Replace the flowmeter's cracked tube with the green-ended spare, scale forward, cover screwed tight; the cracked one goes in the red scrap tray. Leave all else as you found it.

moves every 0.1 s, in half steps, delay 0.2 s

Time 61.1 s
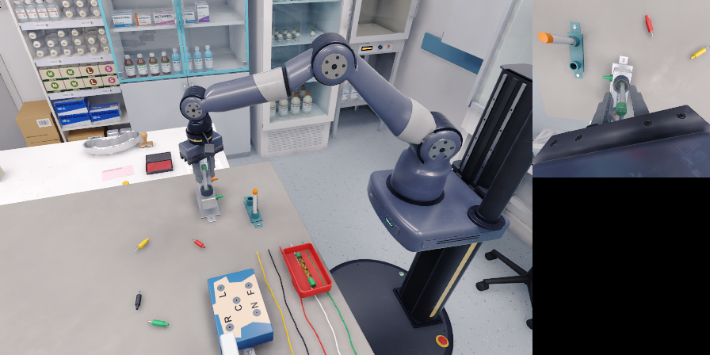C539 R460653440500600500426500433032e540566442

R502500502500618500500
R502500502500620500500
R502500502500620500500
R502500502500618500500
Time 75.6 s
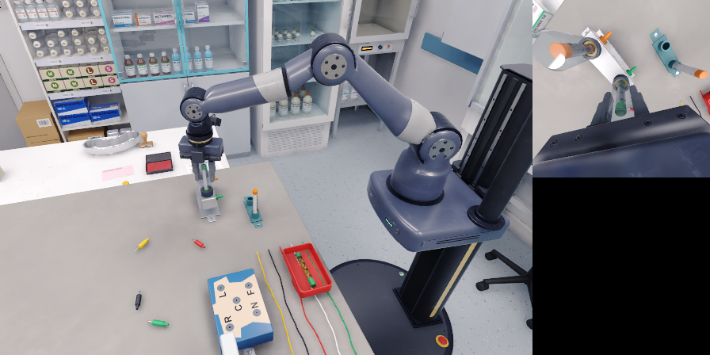C539 R460654440500600500600500491032e540566442

R502498502500514500500
R502498502500528500500
R502498502500524500500
R502498502500514500518
hold
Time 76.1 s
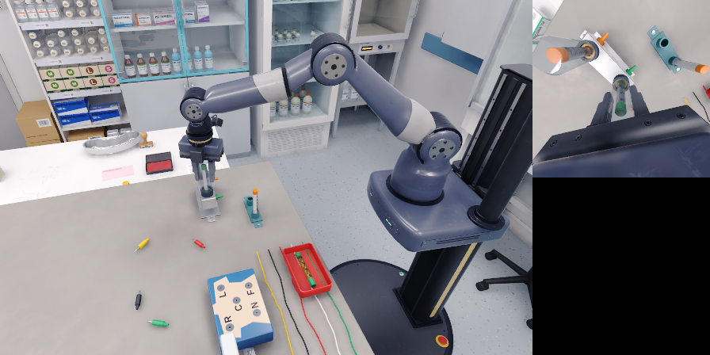C539 R460654440500600500598500479033e540566442

hold
hold
R502496500500500500519
R502478500
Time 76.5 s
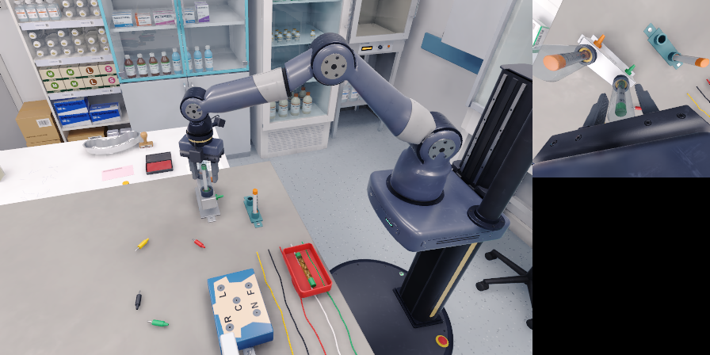C539 R460654440500600500597500475051e540566442

R502454502
R502424502
R504402501
R515402505
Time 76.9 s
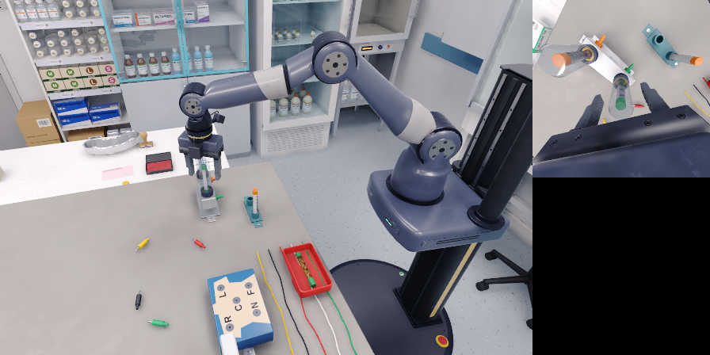C539 R460648440500600500597500475070e542563442

R533416511
R557434518
R573452523
R564468520
